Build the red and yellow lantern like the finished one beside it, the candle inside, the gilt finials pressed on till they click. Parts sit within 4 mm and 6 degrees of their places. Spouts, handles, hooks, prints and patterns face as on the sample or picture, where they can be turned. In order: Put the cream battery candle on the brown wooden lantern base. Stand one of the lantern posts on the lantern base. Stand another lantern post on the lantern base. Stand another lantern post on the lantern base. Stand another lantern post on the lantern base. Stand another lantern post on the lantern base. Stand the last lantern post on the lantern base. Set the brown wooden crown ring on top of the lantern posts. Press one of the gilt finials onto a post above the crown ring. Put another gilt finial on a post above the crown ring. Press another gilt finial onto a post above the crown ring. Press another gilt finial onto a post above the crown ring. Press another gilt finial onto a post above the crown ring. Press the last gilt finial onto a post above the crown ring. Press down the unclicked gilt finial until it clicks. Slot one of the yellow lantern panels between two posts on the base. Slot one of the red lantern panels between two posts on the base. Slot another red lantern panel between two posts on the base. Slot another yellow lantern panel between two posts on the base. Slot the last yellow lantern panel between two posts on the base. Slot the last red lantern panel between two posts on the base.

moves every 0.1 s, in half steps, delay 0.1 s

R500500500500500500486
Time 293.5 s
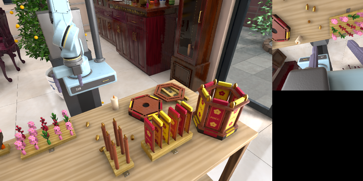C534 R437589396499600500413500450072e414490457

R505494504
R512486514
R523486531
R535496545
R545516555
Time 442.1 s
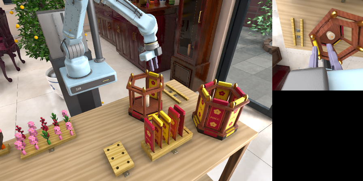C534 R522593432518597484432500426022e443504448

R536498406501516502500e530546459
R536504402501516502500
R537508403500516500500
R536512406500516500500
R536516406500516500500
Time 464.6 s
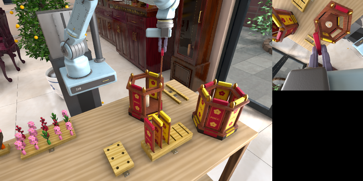C534 R527568428497599486401499513009e452503461

R500544500
R500564500
R500574500
R500578500
R500582500
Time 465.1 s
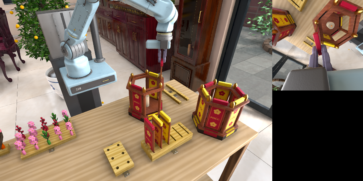C534 R526586428497599486401499513009e455507458

R498576501
R498570501
R500556500
R500538500e509514486
R500522500
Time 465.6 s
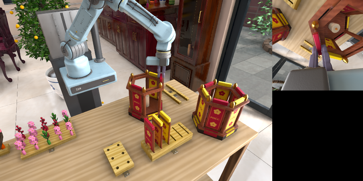C534 R526603428497599487401499513009e459512455

R500518500
R501516502
R498516501
R500510500
hold
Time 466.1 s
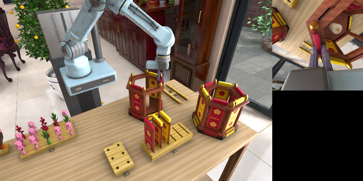C534 R526606428497599486401499513009e461513454

hold
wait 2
R502502499500500500510
R502500499500500500508
hold
hold
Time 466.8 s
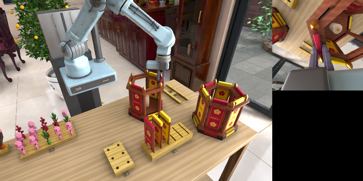C534 R527606428497599486401498513018e461514454

hold
R502496499
R504490500
R504472500
R501456497500498500505
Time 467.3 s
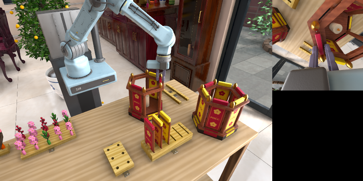C534 R527605428497599486401499513017e460513455

R499452485502494499500
R498460467502486499500
R497468438502478499500
R494474420503474501500
R493484402504470500500
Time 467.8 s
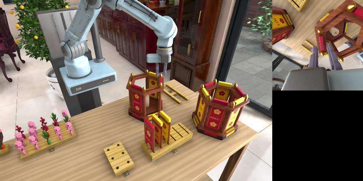C534 R527593418499599487400499500022e456512449

R492496400504470498500
R492504395502470499500
R493510397503470501500
R492516400503468501500
R493522404503470501500
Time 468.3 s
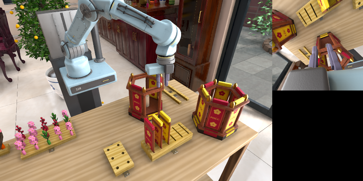C534 R525594390502600491404499472022e456525434

R494530415503472501500
R495536430502476499500
R497532456500482500500
R499526480500490500500
R500516496500496500500
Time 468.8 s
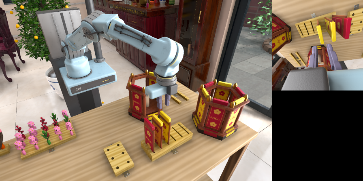C534 R523602372503600494413499451022e458540425

R499504498
hold
hold
R500518500
R498534501501498497495
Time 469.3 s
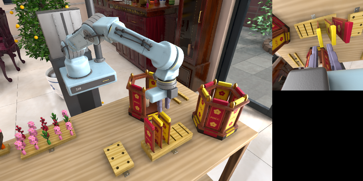C534 R523604372503600494413500450022e458540424

R498538501503498496500e487510484
R497528499
R496518497
R496508497
hold
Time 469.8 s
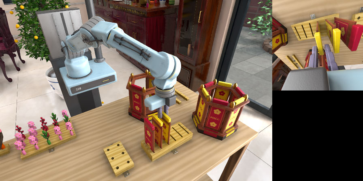C534 R522611372505600495414502450017e456542422

hold
R500500500500500500482
hold
hold
hold
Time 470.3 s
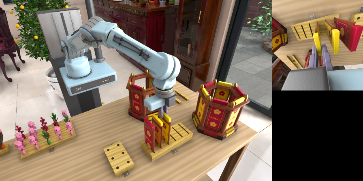C534 R522611371505600495414502450010e456542422

hold
hold
R501500502
R504496503498500501500
R506490503497500504500
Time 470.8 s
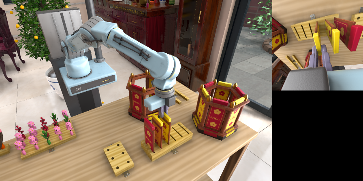C534 R523611372504600495414501450009e456542422

R504478503
R501470502
R500458500
R499452503
R492446511500506500500
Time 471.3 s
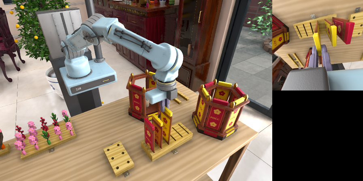C534 R523602372503600494414499450009e457539424

R484442522500512500500
R471432536500516500500
R459424547500520500500
R450420551501522502500
R448420552501522502500
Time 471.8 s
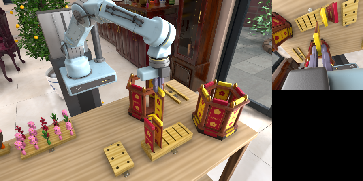C534 R514582382502600493407499465009e448519433

R448422555500522500500
R445426558502522499500e443428550
R446430565503522501500e445434554
R450436572501522502500
R454442581501522502500
